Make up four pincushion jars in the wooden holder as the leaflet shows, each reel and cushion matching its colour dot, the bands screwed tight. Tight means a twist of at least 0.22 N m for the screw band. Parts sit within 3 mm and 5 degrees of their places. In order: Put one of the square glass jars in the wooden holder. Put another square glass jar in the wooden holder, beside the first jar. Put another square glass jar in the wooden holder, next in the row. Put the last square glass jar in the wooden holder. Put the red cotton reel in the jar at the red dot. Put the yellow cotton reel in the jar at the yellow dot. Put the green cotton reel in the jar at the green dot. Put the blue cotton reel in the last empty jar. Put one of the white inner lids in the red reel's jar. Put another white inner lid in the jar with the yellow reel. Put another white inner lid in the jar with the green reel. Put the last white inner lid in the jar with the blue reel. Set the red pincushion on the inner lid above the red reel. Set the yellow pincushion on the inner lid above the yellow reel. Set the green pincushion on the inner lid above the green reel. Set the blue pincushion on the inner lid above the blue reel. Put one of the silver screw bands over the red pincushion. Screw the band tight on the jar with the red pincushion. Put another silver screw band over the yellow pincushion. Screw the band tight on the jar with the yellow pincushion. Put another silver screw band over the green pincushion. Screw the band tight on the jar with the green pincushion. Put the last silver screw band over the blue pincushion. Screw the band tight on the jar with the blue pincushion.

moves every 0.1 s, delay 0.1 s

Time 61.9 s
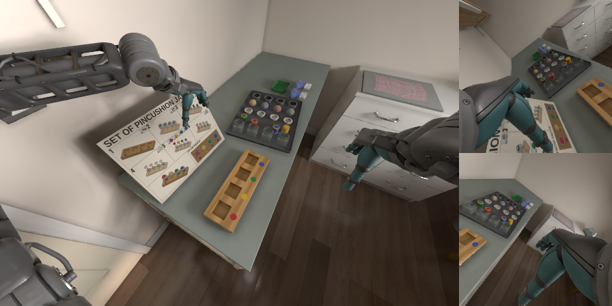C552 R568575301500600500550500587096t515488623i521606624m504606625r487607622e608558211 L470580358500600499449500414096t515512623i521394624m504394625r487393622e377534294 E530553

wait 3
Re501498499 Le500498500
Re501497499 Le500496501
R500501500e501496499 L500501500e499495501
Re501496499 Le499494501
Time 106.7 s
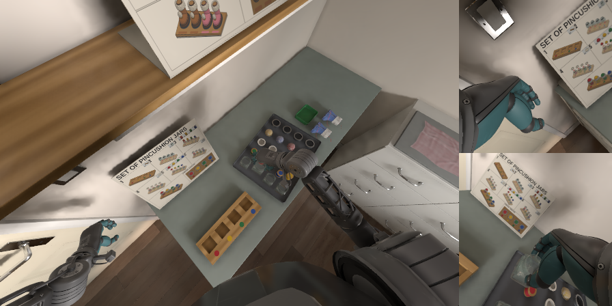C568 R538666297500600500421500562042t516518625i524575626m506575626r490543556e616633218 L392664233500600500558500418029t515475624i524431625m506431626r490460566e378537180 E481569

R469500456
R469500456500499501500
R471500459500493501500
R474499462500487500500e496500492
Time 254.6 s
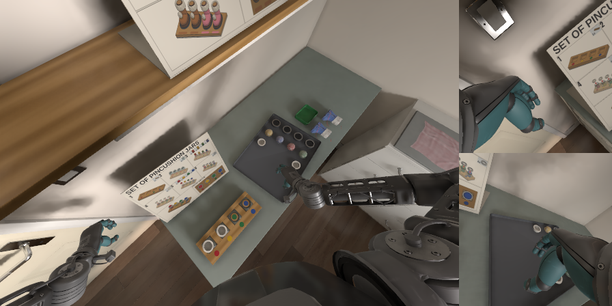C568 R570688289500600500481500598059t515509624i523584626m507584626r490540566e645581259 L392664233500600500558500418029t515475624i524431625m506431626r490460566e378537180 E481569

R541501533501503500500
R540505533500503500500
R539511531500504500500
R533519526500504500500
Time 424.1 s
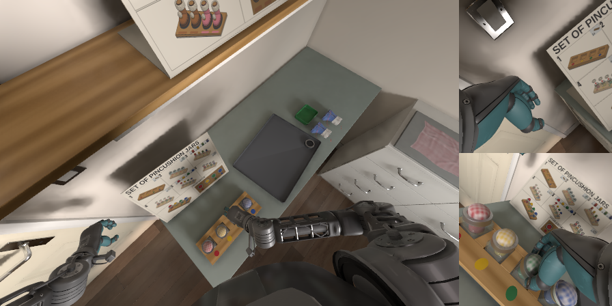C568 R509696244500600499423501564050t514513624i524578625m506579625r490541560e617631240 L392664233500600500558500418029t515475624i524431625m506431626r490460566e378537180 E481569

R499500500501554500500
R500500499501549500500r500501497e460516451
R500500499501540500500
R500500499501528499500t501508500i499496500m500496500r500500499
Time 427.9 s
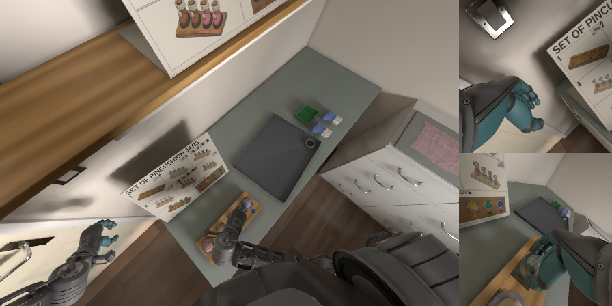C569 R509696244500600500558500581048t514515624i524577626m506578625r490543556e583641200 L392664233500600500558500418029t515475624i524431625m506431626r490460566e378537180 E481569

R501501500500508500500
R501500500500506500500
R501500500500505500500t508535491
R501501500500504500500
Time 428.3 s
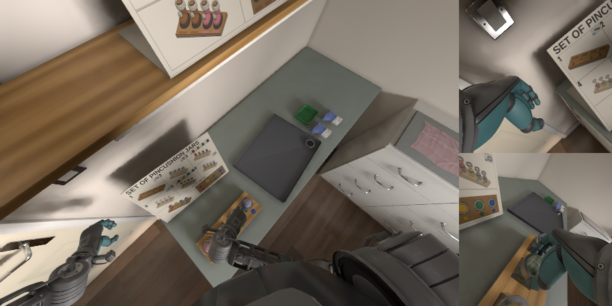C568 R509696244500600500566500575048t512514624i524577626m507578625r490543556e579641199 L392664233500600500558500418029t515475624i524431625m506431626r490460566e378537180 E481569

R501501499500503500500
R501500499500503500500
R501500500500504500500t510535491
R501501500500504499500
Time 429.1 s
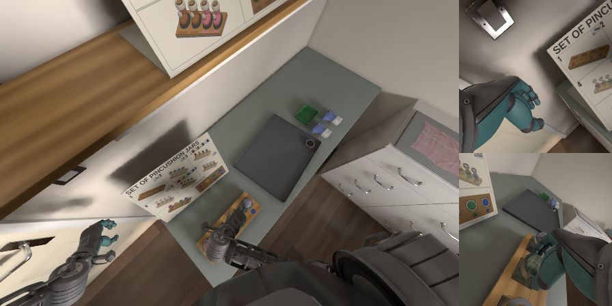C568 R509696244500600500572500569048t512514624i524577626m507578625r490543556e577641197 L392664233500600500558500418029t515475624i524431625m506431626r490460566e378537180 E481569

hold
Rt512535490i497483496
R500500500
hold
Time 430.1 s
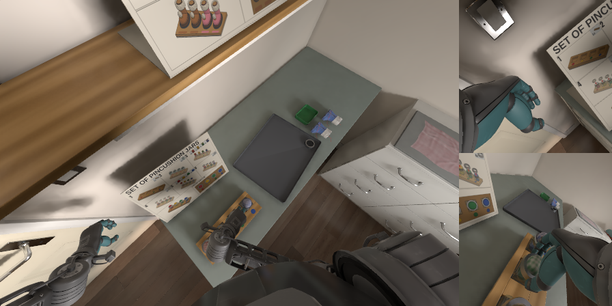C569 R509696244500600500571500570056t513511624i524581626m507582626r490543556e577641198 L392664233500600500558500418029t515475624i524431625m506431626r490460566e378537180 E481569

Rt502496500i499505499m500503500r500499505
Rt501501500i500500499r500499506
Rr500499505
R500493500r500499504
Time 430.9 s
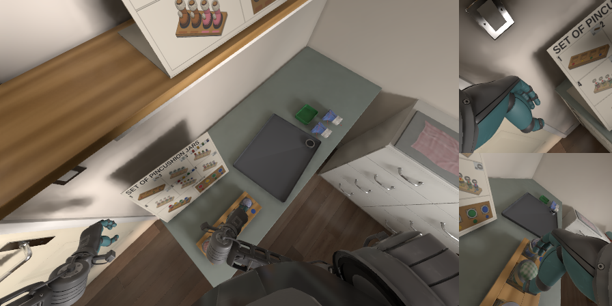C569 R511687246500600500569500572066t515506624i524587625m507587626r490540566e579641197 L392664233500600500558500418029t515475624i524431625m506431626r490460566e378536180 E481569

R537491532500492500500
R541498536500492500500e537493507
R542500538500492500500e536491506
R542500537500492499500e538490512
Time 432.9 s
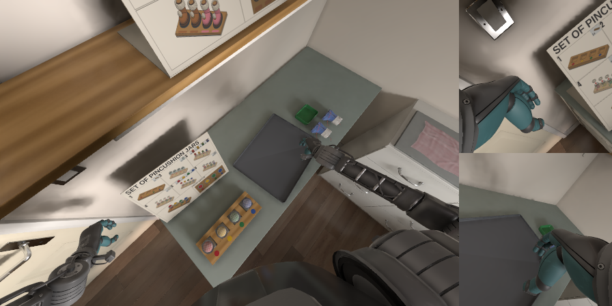C568 R601684324500600500517500599066t515506624i524587625m507587626r490540566e646598232 L392664233500600500558500418029t515475624i524431625m506431626r490460566e378536180 E481569

R542500537501493500500e505471530
R540502536501492500500e501474532
R538506534500492499500e497483530
R533515528500493499500e493505520
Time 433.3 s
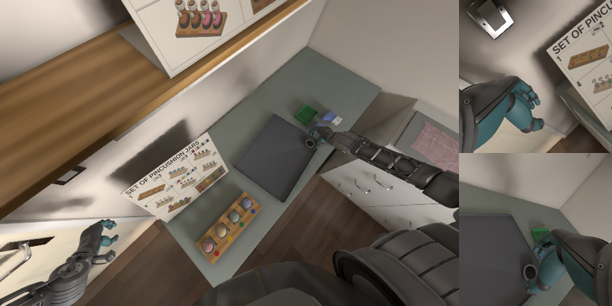C568 R619685340500600500505500600066t515506624i524587625m507587626r490540566e648586245 L392664233500600500558500418029t515475624i524431625m506431626r490460566e378537180 E481569

R521531516501494500500e489527509
R508540506501495500500e486536504
R500534502500496500500
R499521501500497500500
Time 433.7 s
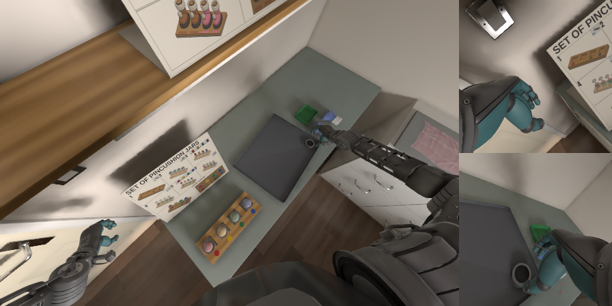C569 R626698346500600500496500600066t515506624i524588625m507587626r490540566e643593252 L392664233500600500558500418029t515475624i524431625m506431626r490460566e378537180 E481569

hold
hold
R500501499
hold
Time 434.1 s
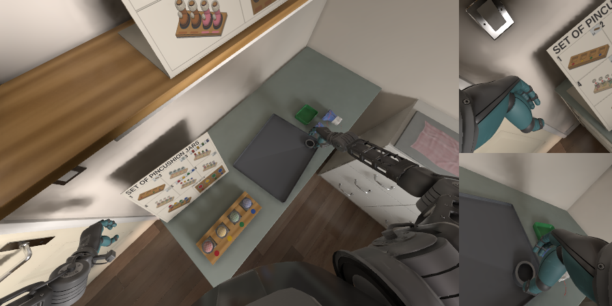C569 R626701347500600500494500600066t515506624i524588625m507587626r490540566e641597252 L392664233500600500558500418029t515475624i524431625m506431626r490460566e378537180 E481569

R500500500
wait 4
R501500500
hold
hold
hold
R500508499
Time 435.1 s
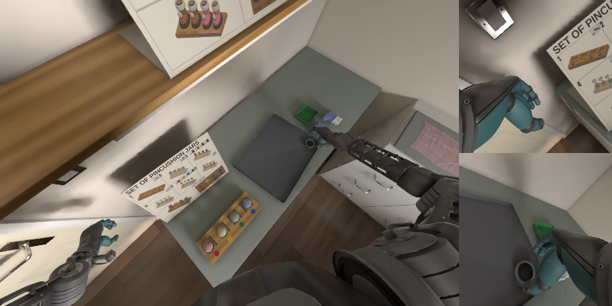C569 R627701346500600500494500600066t515506624i524588625m507587626r490540566e641598252 L392664233500600500558500418029t515475624i524431625m506431626r490460566e378537180 E481569

R501516499500499500500
R500520499
R501519500
R500516500
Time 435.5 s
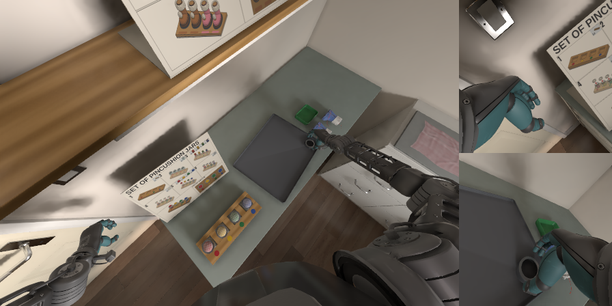C569 R627708346500600500493500600066t515506624i524588625m507587626r490540566e639601253 L392664233500600500558500418029t515475624i524431625m506431626r490460566e378537180 E481569

R500511500
hold
hold
hold
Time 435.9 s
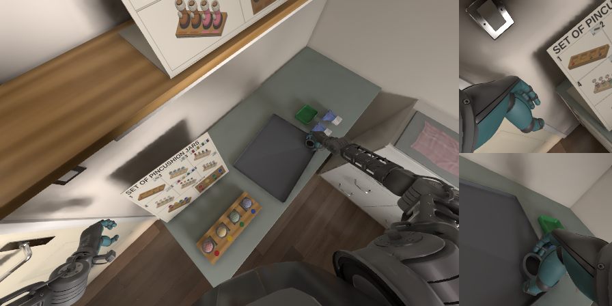C569 R627712346500600500493500600066t515506624i524588625m507587626r490540566e637605254 L392664233500600500558500418029t515475624i524431625m506431626r490460566e378537180 E481569

Rt500505500i500494500m499495500
R500501500
Rt500505500i500494500m500495500
Rt500505500i500495500m500495500
Ri500495500m500495499
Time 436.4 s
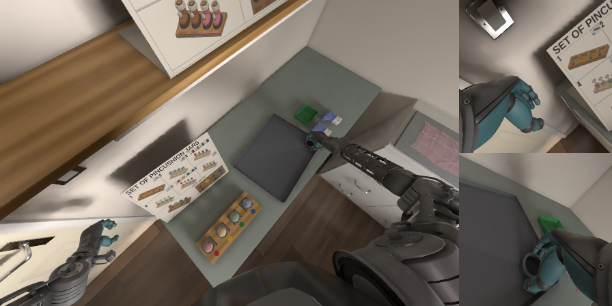C569 R627712346500600500493500600056t515511624i524582625m506582626r490540566e637605254 L392664233500600500558500418029t515475624i524431625m506431626r490460566e378537180 E481569

Rt500499500i500499500m500494499
Rt500501500m500499500
Rt501508500i499498500m500498500r500500499
Rt501514499i499494500m500496499r500500497
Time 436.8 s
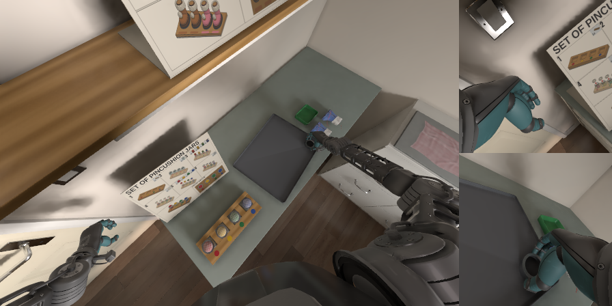C568 R627712346500600500493500600053t515511624i524579625m506578625r490540566e637605254 L392664233500600500558500418029t515475624i524431625m506431626r490460566e378537180 E481569

Rt501516498i499493499m500494498
Rm500493498r500500497
Rt500515498i499491499m500492498r500500497
hold
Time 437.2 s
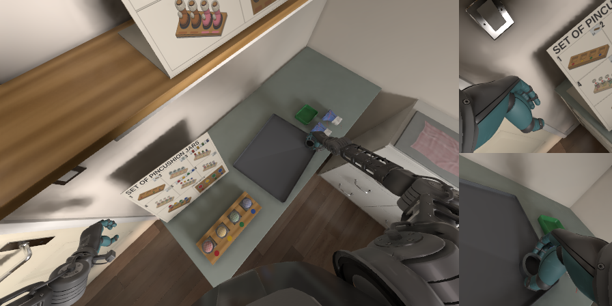C569 R627712346500600500493500600050t515514624i524579625m506578625r490540562e637605254 L392664233500600500558500418029t515475624i524431625m506431626r490460566e378537180 E481569

Rr500501497
hold
Rt501515498r500501497
hold
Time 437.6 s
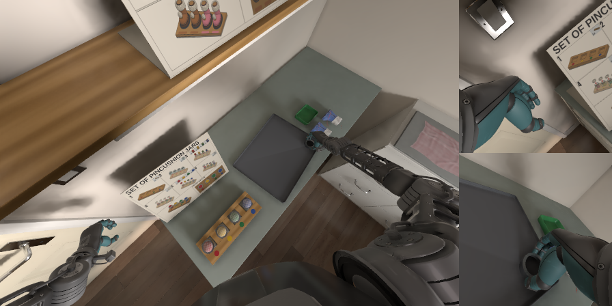C569 R627712346500600500493500600050t514514624i524579625m506578625r490541559e637605254 L392664233500600500558500418029t515475624i524431625m506431626r490460566e378537180 E481569

hold
R500487500500499500500m500492499r500501499
R500473500500496500500
R501462501500491499500
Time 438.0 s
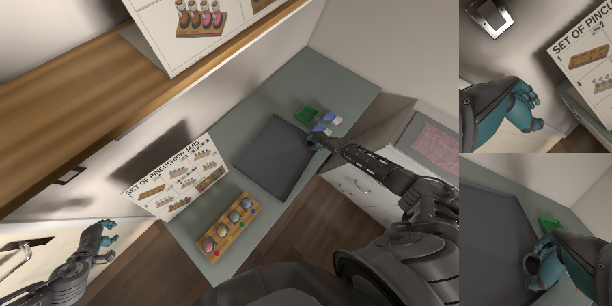C569 R627710346500600500493500600050t514514624i524579625m506578625r490542557e638603254 L392664233500600500558500418029t515475624i524431625m506431626r490460566e378537180 E481569

R499457499500487500500
R496457496500485500500
R494461493500485500500
R488467490499486500500
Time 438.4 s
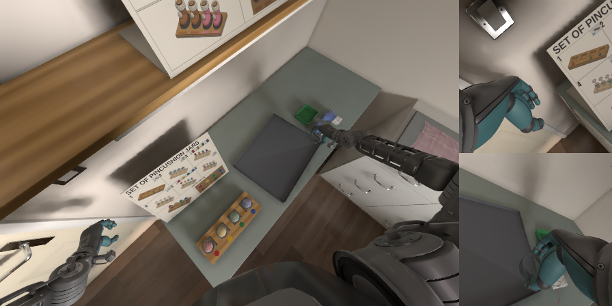C568 R627693346501600501476499597049t514514624i524578625m506578626r490543556e645584257 L392664233500600500558500418029t515475624i524431625m506431626r490460566e378537180 E481569

R476479482499484500500
R465492471499482500500
R459500465500481500500
R459501465500481500500
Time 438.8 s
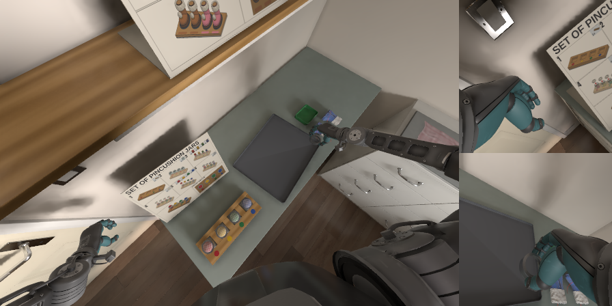C568 R617683337501600500453500588049t514514624i524578625m506578626r490543556e646569258 L392664233500600500558500418029t515475624i524431625m506431626r490460566e378537180 E481569

R459500466500481501500
R459500465499481501500
R458501465499481500500
R458501465499481500500e498499506
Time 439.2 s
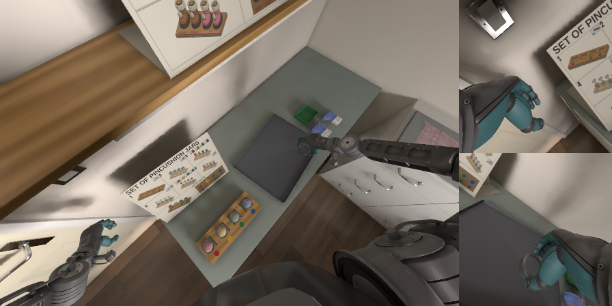C569 R599683322500600501430500572049t514514624i524578625m506578626r490543556e647565258 L392664233500600500558500418029t515475624i524431625m506431626r490460566e378537180 E481569

R458501465500481500500e497500507 Le500499501
R458501466500480501500e497504506 Le500500501
R459500467499481501500e499511502 Le500501500
R461501467499483500500e504524489
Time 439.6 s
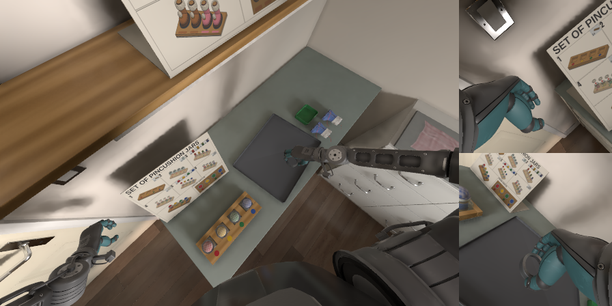C569 R581683307500600501412500548049t514514624i524578625m506578626r490543556e645565260 L392664233500600500558500418029t515475624i524431625m506431626r490460566e378536181 E481569

R462501468500483500500e509540472
R460500467500482500500
R460501465500482500500
R458500466500481500500
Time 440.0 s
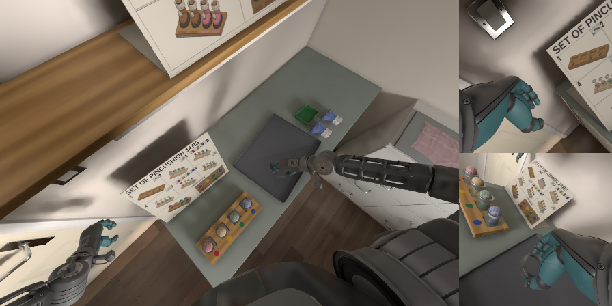C568 R564683293500600500403500524049t514514624i524578625m506578626r490543556e648580251 L392664233500600500558500418029t515475624i524431625m506431626r490460566e378536181 E481569

R459500465499481500500
R459500464500481500500
R459500464500481500500
R459500465499481500500
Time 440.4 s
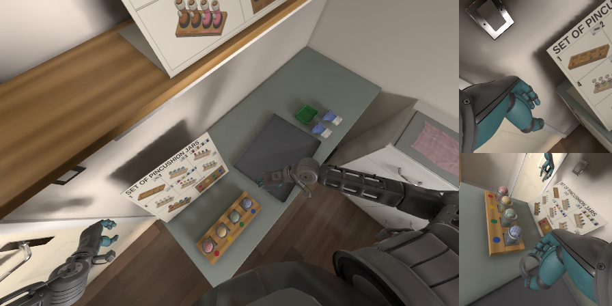C569 R546683278500600501400501495049t514514624i524578625m506578626r490543556e643599245 L392664233500600500558500418029t515475624i524431625m506431626r490460566e378536181 E481569

R460500467499482501500
R463501468500483501500
R472504475500486500500
R482508485500491500500
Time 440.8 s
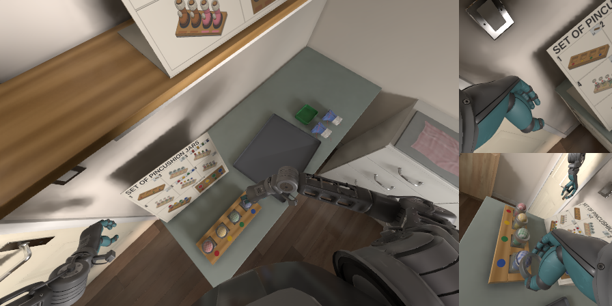C568 R529683263500600500405500468049t514514624i524578625m506578626r490543556e633616244 L392664233500600500558500418029t515475624i524431625m506431626r490460566e378536181 E481569

R492508493500495500500
R498504497
hold
R500500500
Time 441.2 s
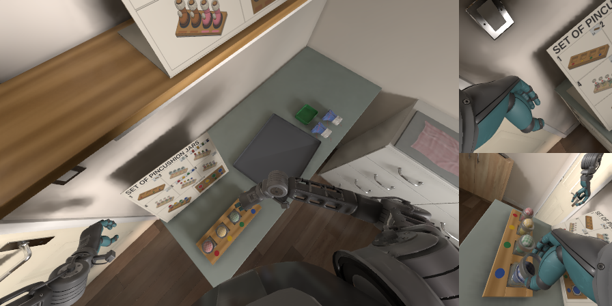C569 R524686259500600501409500459049t514514624i524578625m506578626r490543556e628621244 L392664233500600500558500418029t515475624i524431625m506431626r490460566e378536181 E481569

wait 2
R500501500
R499503500501500497500
R498505499502500495500
R497505499502500494500t502515498i500492499
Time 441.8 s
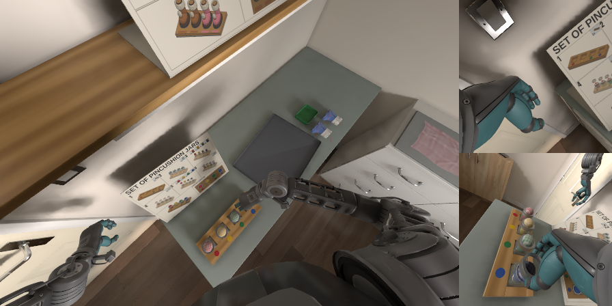C568 R524686259502600501409502460049t514514624i524578625m506578626r490543556e627622244 L392664233500600500558500418029t515475624i524431625m506431626r490460566e378536181 E481569

R498505499502500494500
R498506500503500494500
R498506500503500495500
R498505499502500496500
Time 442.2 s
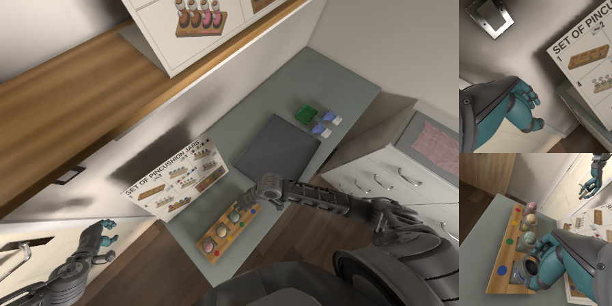C568 R523689259511599505409511460049t515514624i524578625m506578626r490543556e623625244 L392664233500600500558500418029t515475624i524431625m506431626r490460566e378536181 E481569

R499505499502500497500
R500505500501500498500
R500504500
R501503501
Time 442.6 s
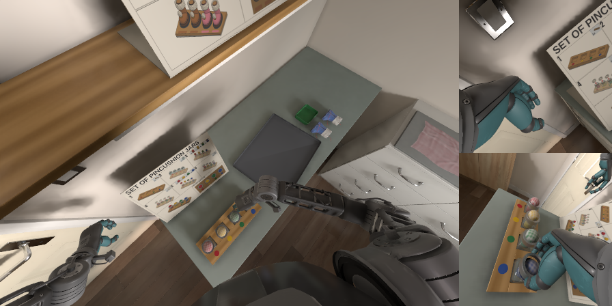C569 R523691259515599507410517460049t515514624i525578625m506578626r490543556e621627244 L392664233500600500558500418029t515475624i524431625m506431626r490460566e378536181 E481569

R502503501
R503503501500500501500
R502502501499500502500
R502502501498500504500
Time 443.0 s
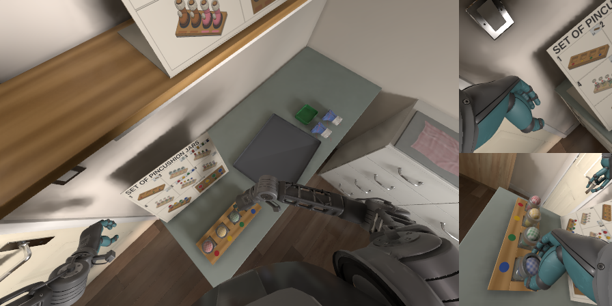C569 R523692259515599507410516460049t515514624i525578625m506578626r490543556e621627244 L392664233500600500558500418029t515475624i524431625m506431626r490460566e378536181 E481569

R502502501498500505500
R502502500497500507500
R502501501496500508500
R502500501497500507500
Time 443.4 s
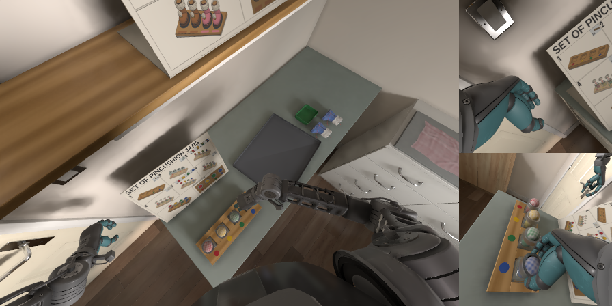C569 R524693259507600503409508460049t515514624i525578625m506578626r490543556e624625243 L392664233500600500558500418029t515475624i524431625m506431626r490460566e378536181 E481569

R501500501498500505500t501511499i499494499m500495499
Rt500503500i500498500m500499500
Rt500499500i500501500m500501500
Rt500497500i500504500m500503500
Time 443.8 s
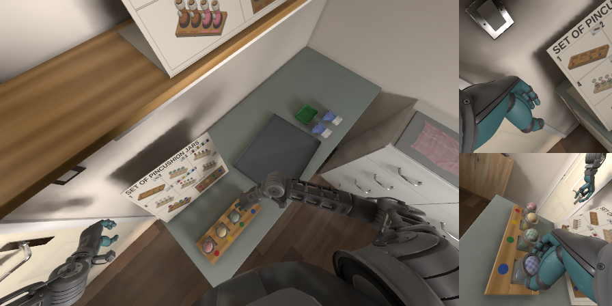C569 R524693259500600500409500459050t515513624i524579625m506578626r490543556e626623243 L392664233500600500558500418029t515475624i524431625m506431626r490460566e378536181 E481569

Rt500495500i500506500m500507500
Rt500494500i500507500m500508500r500498505
Rt500497500i499504500m500505500r500498506
Rr500498506
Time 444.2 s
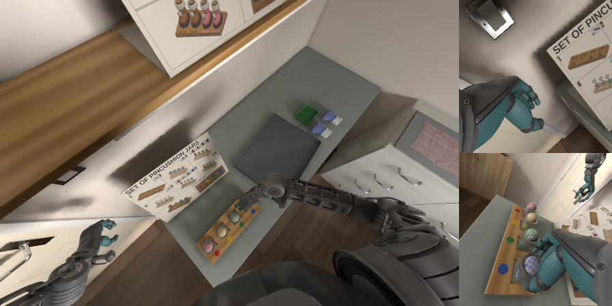C569 R524693259500600500409500459062t515508625i525585625m506585626r490542557e626623243 L392664233500600500558500418029t515475624i524431625m506431626r490460566e378536181 E481569

Rr500500505
hold
R500501500r500500502
hold
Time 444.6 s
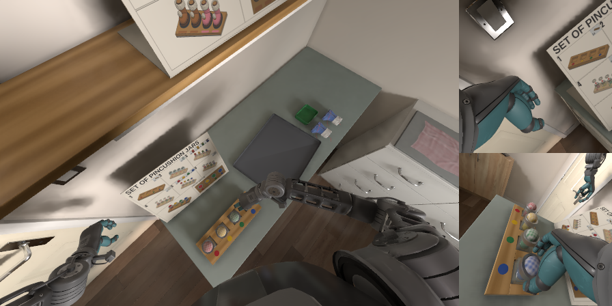C569 R524693259500600500409500459065t515507624i524586625m506587626r490541565e626623243 L392664233500600500558500418029t515475624i524431625m506431626r490460566e378536181 E481569

R500502499
hold
R500501499
hold
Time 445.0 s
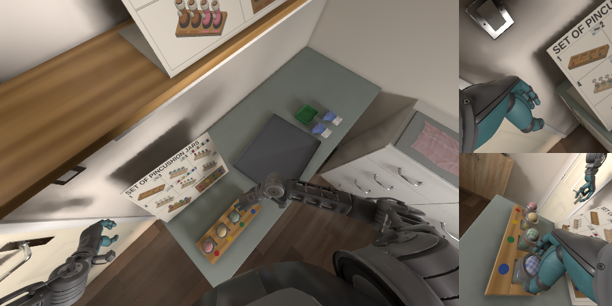C568 R524694259500600500409500459065t515507624i524586625m506587626r490540566e626623243 L392664233500600500558500418029t515475624i524431625m506431626r490460566e378536181 E481569

hold
R501500499t500505500i500495500m500495500
hold
Rt500505500i500495500m500495500
Rt500504500i500495500m500494500
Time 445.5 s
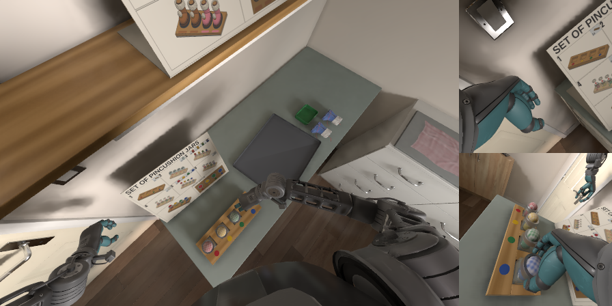C569 R524694259500600500409500459056t515511624i524582625m506582626r490540566e627623243 L392664233500600500558500418029t515475624i524431625m506431626r490460566e378536181 E481569

Rt500504500i500495500m500494500
R500500500500502500500t500499500i500495500m500499499
R500500500500514500500t500504500i500499500m500498499e504500485
R500501500500527500500t500510499i500498500m500496499r500500498
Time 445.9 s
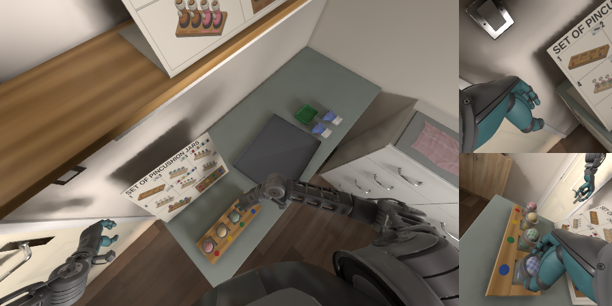C569 R524694259500600500407500463053t515511625i524578626m506579625r490540566e627623243 L392664233500600500558500418029t515475624i524431625m506431626r490460566e378536181 E481569

R499501499500540500500t501515498i499495499m500494499r500500497e503503448
R497500500500549501500t502513499
R497500499500553501500t502513499i499492499m500492499r500500497
R498500500501553500500r500500497e464506407
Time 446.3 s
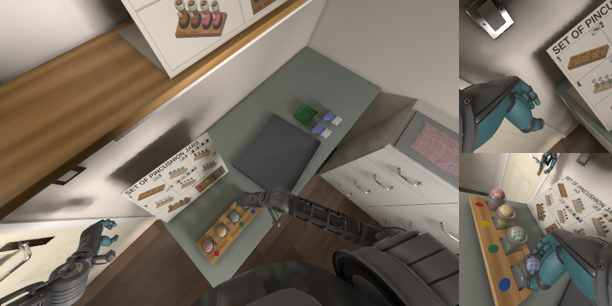C568 R524695259500600499403500525050t514513624i524578625m506579625r490540563e627624222 L392664233500600500558500418029t515475624i524431625m506431626r490460566e378537180 E481569

R499500500501552500500t502515498i499494499e458501421
R500500500501552500500t503514498r500501497e453498435
R500501500500553500500e450498448
R499501499500554500500e451502465
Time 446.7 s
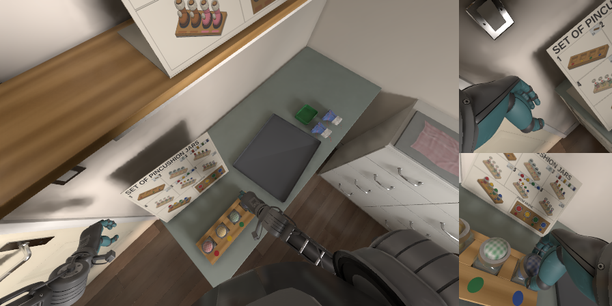C569 R524695259500600499449500586050t515513624i524578625m506578626r490541559e610625188 L392664233500600500558500418029t515475624i524431625m506431626r490460566e378536181 E481569

R499501499500555499500r500501498e456508484
R499501499500555499500e462516502
R500501499501555500500e465522515
R500501499500554500500i499493500r500501499e467524524
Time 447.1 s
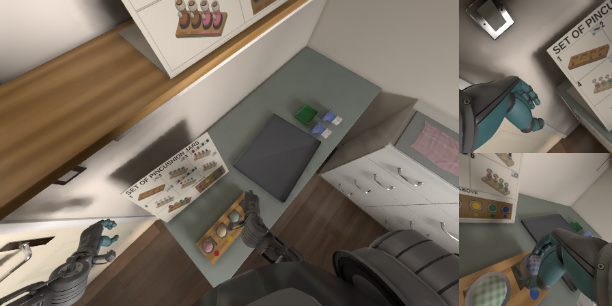C568 R525695259499600500528500596050t515514624i524579625m506579626r490542557e592629180 L392664233500600500558500418029t515475624i524431625m506431626r490460566e378537180 E481569

R500500498500542499500e473519523
R500500499499527499500e478511512
R500501498499520500500e482507507
R500501499499517500500t500511499m500494498e487506509
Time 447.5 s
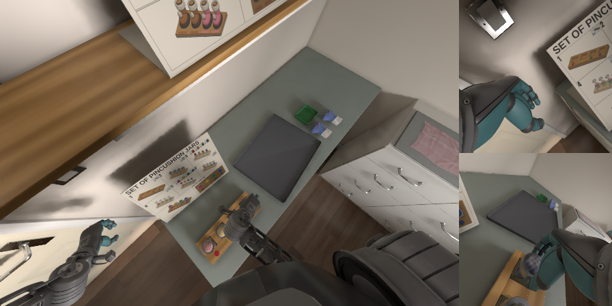C568 R525695259500600500575500566050t516513624i524579626m507578626r490543556e580636187 L392664233500600500558500418029t515475624i524431625m506431626r490460566e378536180 E481569

R500501499499511499500t500505500i500497500m500497500
Rt500499500i500501500m500501500
R500501499500501500500t500498500i500503500m500503500
Rt500496500i500505500m500505500
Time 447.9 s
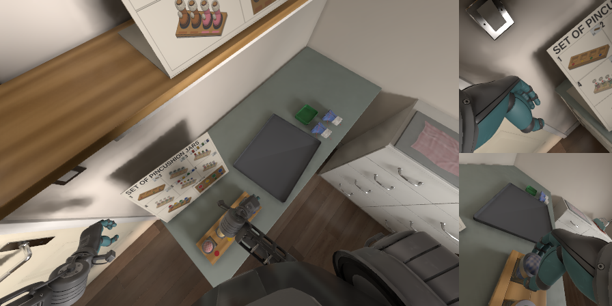C568 R525695259500600500583500556053t516512624i524580626m507579626r490543556e576637190 L392664233500600500558500418029t515475624i524431625m506431626r490460566e378536180 E481569

Rt499493500i500508500m500508500r500499504
Rt499495500i500505500m500506500r500499505
Rt499498500r500499505
Rr500499505
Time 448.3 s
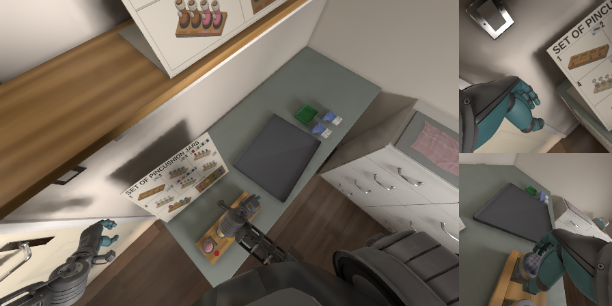C568 R525695258500600500583500556066t516506624i524587626m507587626r490542560e576637190 L392664233500600500558500418029t515475624i524431625m506431626r490460566e378536180 E481569

Rr500499504
Rr500499504
hold
R500499500
hold
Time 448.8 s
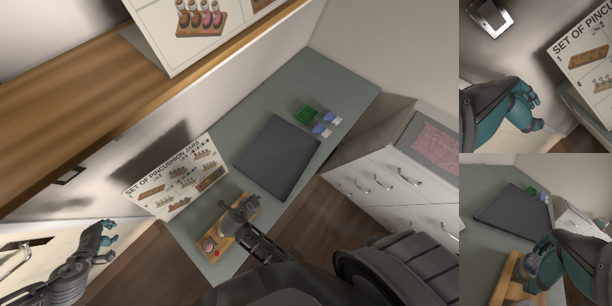C569 R525695259500600500583500556066t515506624i524587626m507587626r490540566e576637190 L392664233500600500558500418029t515475624i524431625m506431626r490460566e378536181 E481569

R500500500500499500500
R499500500500489500500e515501505
R499500500500476500500
R500500501500462500500
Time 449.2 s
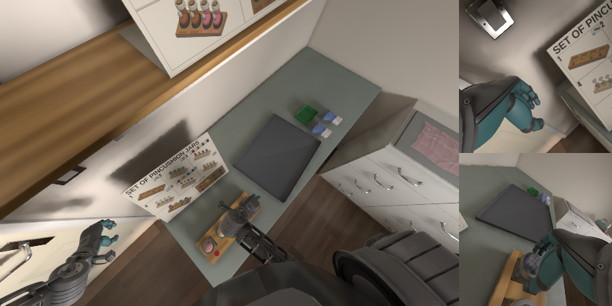C569 R524695258500600500579500561066t515506624i524587626m507587626r490540566e579638190 L392664233500600500558500418029t515475624i524431625m506431626r490460566e378536180 E481569

R499500500500451500500e561495525
R499500500500447500500
R500500500500446500500
R499499500500445500500e560480552
